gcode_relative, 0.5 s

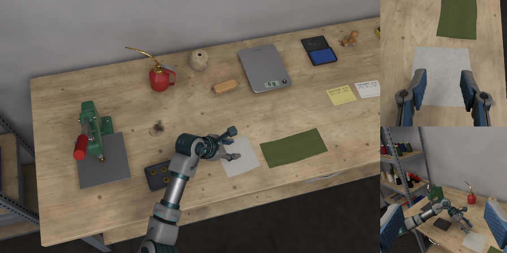R 319 -77 1508, 51 86 -7, 86 -51 -8, 96. L 606 204 1004, 32 -66 -68, -90 -44 0, 44. Base. Camera 159 356 2043, 44 0 -90, 10 -99 5

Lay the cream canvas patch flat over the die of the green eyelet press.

T2 G91 G1 X1.1 Y2.9 Z-46.1 A-0.3 B-0.6 C-0.5 S43.8
